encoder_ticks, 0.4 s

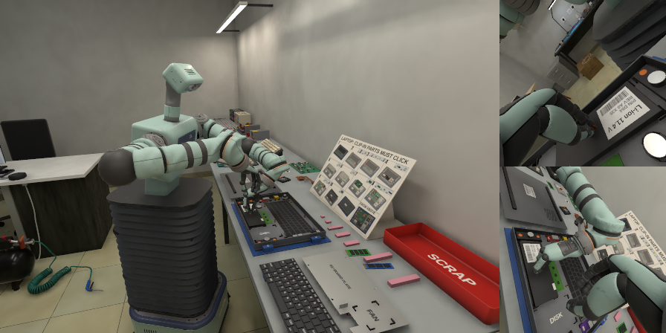R joints 58 94 -38 123 123 -63 6, 450 -249 163, 0 1 -100, 57 82 0, 20, tips 13 23 104, 17 56 105, 3 55 105. L joints 86 5 -59 54 140 -104 -53, 430 -148 37, -7 -8 -99, 84 54 -10, 0, tips 12 -34 104, 18 -41 105, 1 -44 105. Torso joints 179. Base. Camera 616 -1070 534, -19 93 -32, 98 19 -3
2705,3123,1617,3452,3445,1335,2120,20,13,23,104,17,56,105,3,55,105,3024,2100,1374,2665,3636,860,1442,0,12,-34,104,18,-41,105,1,-44,105,179,0,0,2048

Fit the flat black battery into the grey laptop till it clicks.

2704,3120,1616,3445,3448,1333,2115,19,13,23,104,17,56,105,3,55,105,3013,2082,1373,2630,3622,862,1415,0,17,-67,83,15,-18,91,4,-34,99,179,0,0,2048
